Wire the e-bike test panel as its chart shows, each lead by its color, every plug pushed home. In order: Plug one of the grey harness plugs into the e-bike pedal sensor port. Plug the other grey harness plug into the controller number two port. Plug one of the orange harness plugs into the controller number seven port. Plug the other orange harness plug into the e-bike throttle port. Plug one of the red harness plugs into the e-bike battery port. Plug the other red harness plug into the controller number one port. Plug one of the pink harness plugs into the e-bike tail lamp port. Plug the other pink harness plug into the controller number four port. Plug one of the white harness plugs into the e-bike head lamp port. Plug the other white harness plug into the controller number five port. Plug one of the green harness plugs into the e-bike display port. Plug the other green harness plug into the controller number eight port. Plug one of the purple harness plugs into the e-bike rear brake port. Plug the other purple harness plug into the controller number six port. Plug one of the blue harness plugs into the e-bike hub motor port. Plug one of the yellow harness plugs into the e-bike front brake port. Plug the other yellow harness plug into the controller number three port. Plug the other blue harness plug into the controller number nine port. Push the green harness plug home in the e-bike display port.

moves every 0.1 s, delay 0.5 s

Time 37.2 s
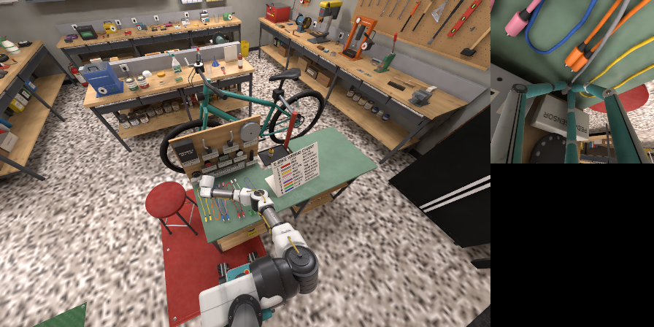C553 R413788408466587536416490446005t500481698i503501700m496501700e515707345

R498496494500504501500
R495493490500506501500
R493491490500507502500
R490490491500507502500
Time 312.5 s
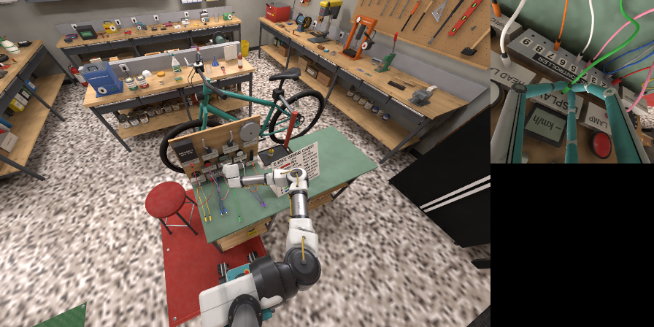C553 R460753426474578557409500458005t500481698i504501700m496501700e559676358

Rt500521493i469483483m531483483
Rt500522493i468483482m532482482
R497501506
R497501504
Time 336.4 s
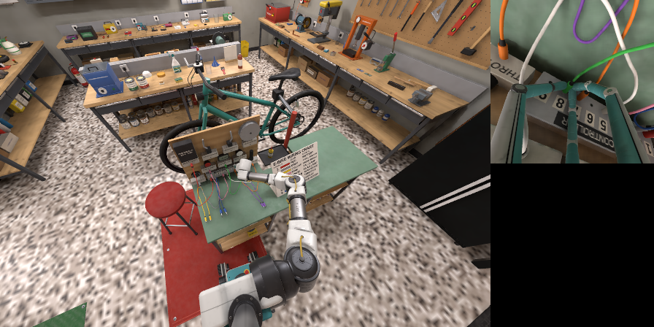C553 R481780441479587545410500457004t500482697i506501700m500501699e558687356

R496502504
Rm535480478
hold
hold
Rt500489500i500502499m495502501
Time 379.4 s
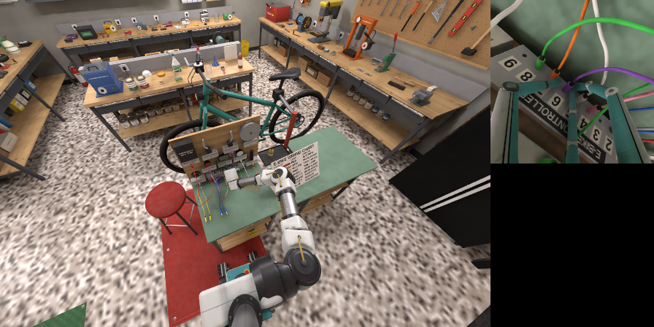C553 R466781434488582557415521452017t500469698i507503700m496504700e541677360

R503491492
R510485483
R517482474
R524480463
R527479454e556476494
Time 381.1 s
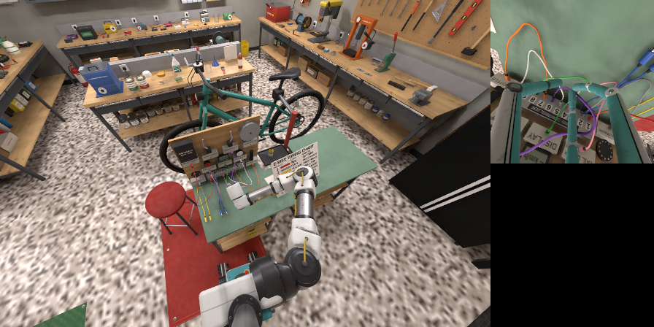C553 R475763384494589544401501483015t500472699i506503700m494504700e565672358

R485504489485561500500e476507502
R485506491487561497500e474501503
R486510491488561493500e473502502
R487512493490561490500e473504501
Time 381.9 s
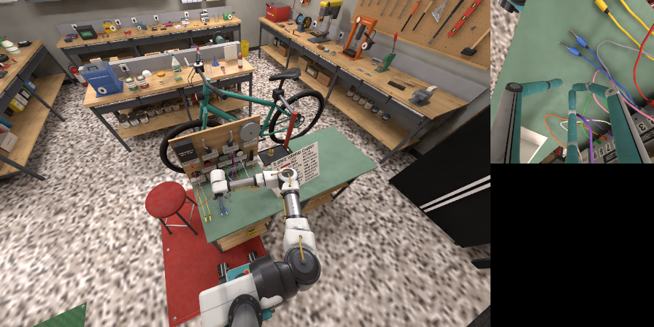C553 R467763370513599500468504595015t500472699i506503700m494504700e545678360

R491525497498551474500
R491525497499545475500
R492522498500533479500
R494517500501523485500
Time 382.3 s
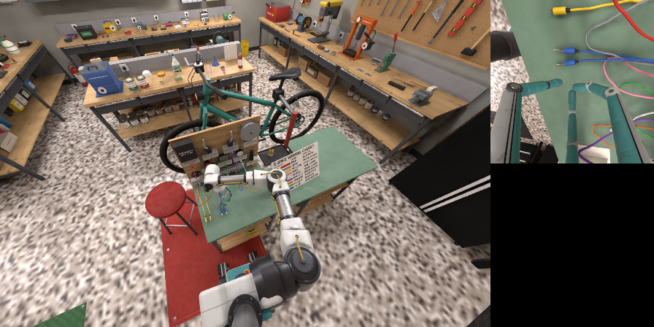C553 R465767366524594477539513591015t500472699i506503700m494504700e531682359

R496511501501512492500
hold
hold
hold
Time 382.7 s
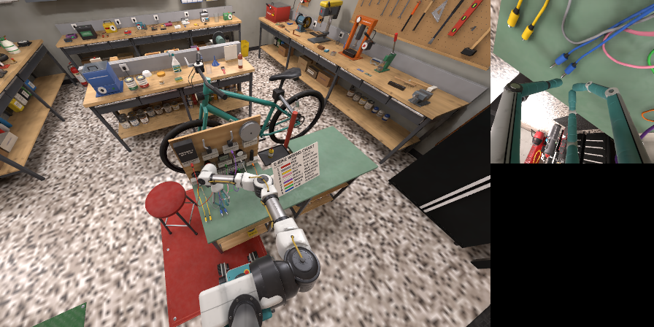C553 R463774362532585459583496556015t500472699i506503700m494504700e516688354

R497503503500500499500
hold
hold
hold
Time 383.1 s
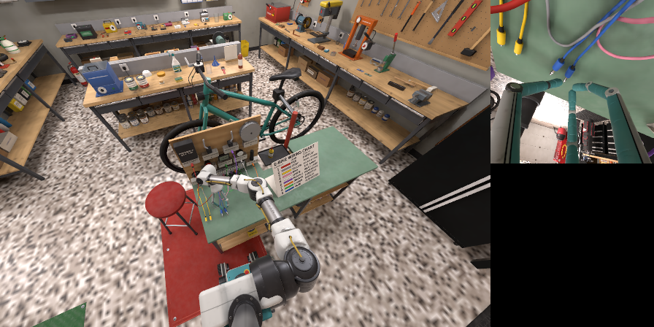C553 R463776362533583456588490547015t500472699i506503700m494504700e512689352

hold
R494510506499499500500
R491518511497498499500
R489525513
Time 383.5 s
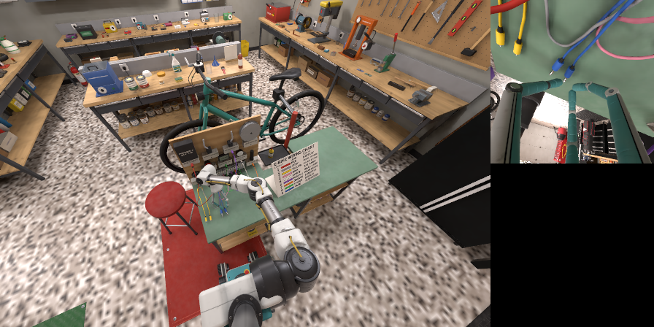C553 R463776362534583456588489547015t500472699i506503700m494504700e512689352

R489527513
R491525510
R493522508
R495517507
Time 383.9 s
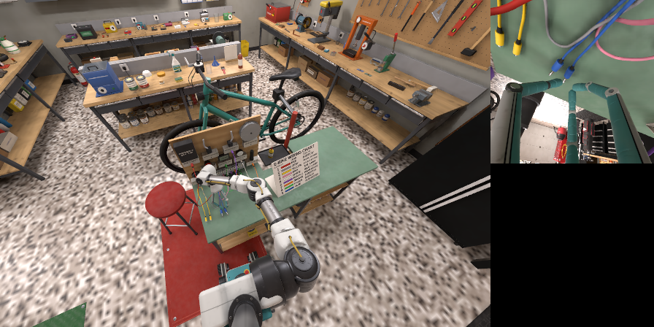C553 R462778363534583455587490548015t500472699i506503700m494504700e508690350

R496513506
R498509502
R499506498
R500505497t500499501
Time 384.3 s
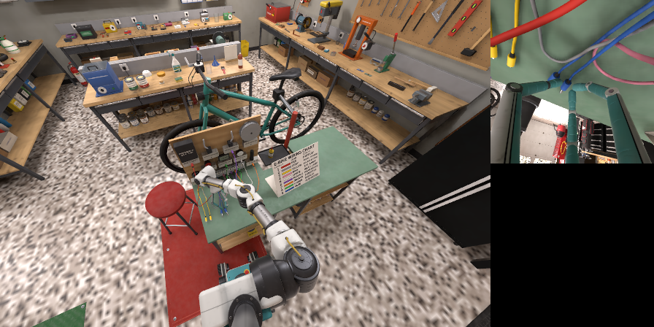C553 R461786365535582454587490548015t500472699i506503700m494504700e497694344

R501505497t500498501
R500506499499500499500t500497501
R498506501t500496501
Rt500495501
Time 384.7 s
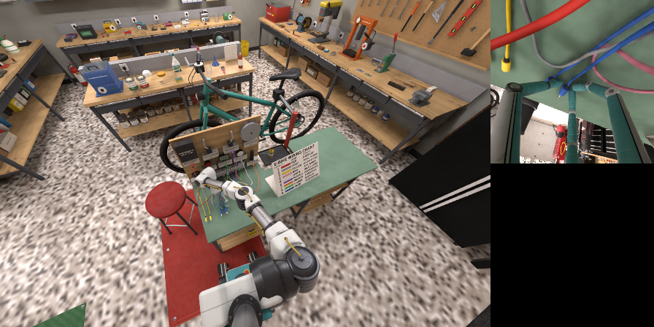C553 R462787364535582455587490549015t500472699i506503700m494504700e498695344

Rt500495501
hold
Rt500495501
Rt500505500i496498500m504498500
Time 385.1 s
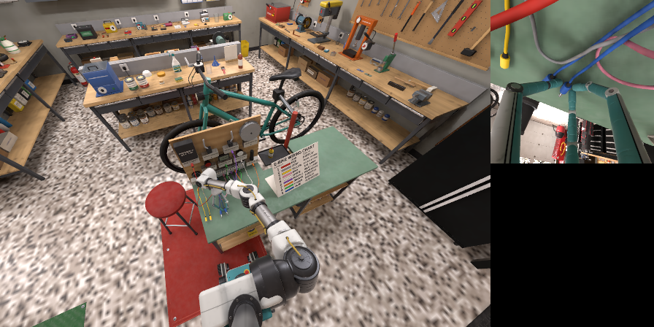C553 R463787362535582454587490549015t500472700i506503700m494504700e502696346

hold
Rt500505500
Rt500505500
Rt500505500
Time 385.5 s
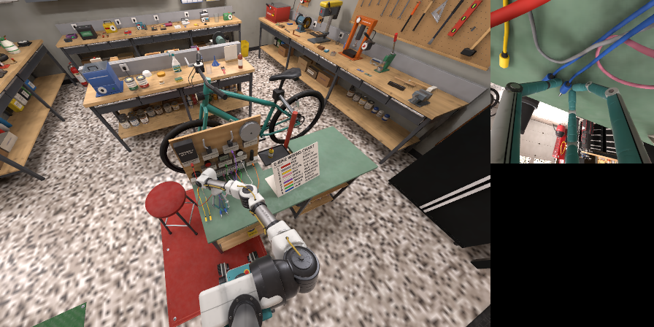C553 R463787362535582454587490549015t500471700i506503700m494503700e501696345

Rt500505499i490495496m510495496
Rt500515495i478487489m523487489
Rt500525490i466481480m534481480
Rt500526490i465480478m535481478
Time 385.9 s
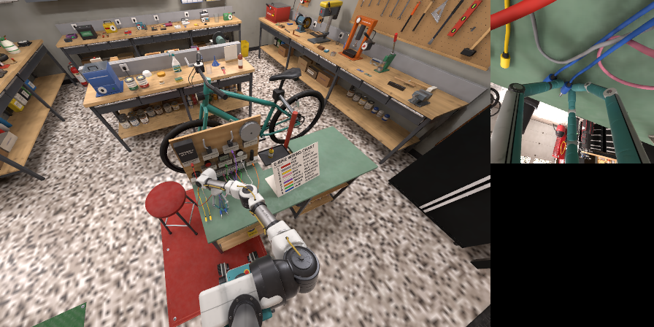C553 R463787362535582454587490549011t500476700i505502701m495502701e501696345

Rt500526491i464480479m536480479
Rt500522493i468481481m532482482
Rt500525491i465480478m535480479
hold
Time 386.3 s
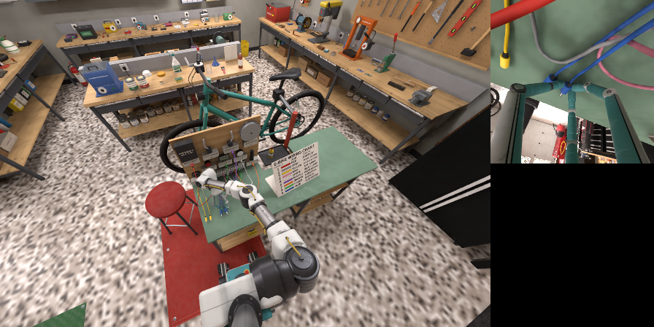C553 R463788362535581454587490549006t500479698i503502700m496501700e501696345

R496503504
R496501504
R496496504t500522493i468482482m532482482
R496488503t500517495i474485486m526486486e527487518
R497476499499499500500e533481522
R497465495498498499500e536476523
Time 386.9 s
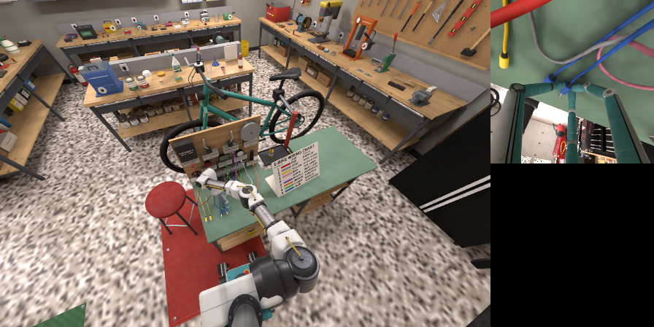C553 R463788362536581454587490549006t500479698i503502700m496501700e502696345

R498454491496498499500e532464526
R497446489495497498500e525449525
R497441488495497498500t500519494i472484485m528485485e520438523
R497440487495496499500t500521493i469482482m531483483e514433520
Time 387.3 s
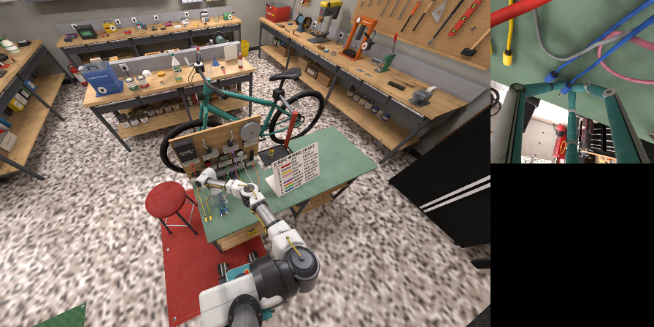C553 R463782361536581454586490549006t500479698i504502700m496502700e505693348

R498439489496491504500t500524492i466481480m534481480e522436518
R498437491497484510500t500525491i464480478m535480479e533441516
R498434494500472519500e544443516
R498431495503463525500
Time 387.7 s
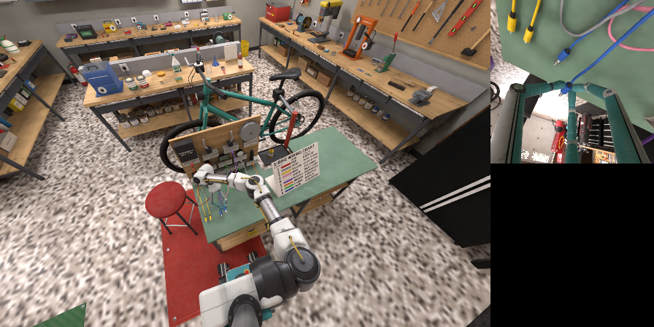C553 R463765357538579453585490552006t500479698i504502700m496502700e510680354

R498430497506455528500t500522492i468481481m532482481
R498431497508452527500t500525492i465480479m535480479
R498431498509449523500
R498431498511448519500t500522493i467481481m532482482
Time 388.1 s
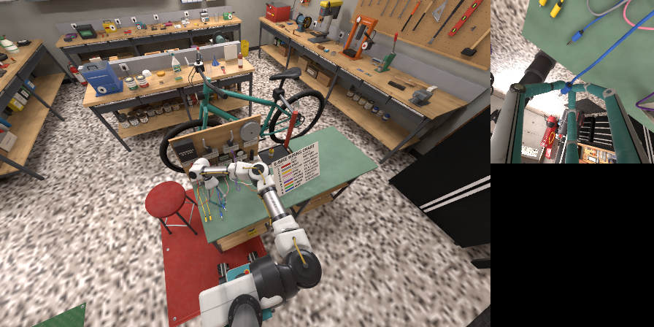C553 R463743353538582457575500567006t500479698i503502700m496501700e517660359

R498432498513447515500t500517495i474485486m526486486e536455493
R498432498515447512500
R498433498517447508500e530452487
R498435500519448504500e529447483
